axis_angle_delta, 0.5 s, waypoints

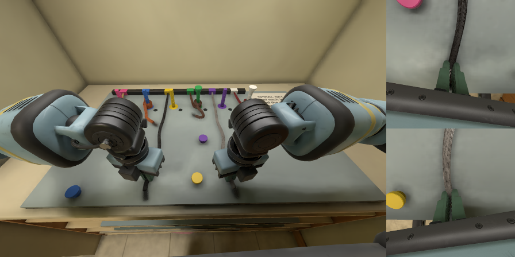R 373 -118 830, 0 0 -100, 21 -98 0, 6. L 386 117 830, -1 0 -100, -25 -97 0, 6. Base. Head -3 47. Camera 227 -4 1195, 68 -4 -73, -5 -100 0

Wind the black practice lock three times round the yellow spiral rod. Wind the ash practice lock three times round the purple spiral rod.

right position: 1.9 0.0 4.1; rotation: 0.11 -0.95 -0.30 3.4; gripper: 0.0
left position: 1.9 -0.1 4.2; rotation: -0.23 -0.97 0.05 4.4; gripper: 0.0
base: 0.0 0.0 0.0
head: -0.1 -0.1
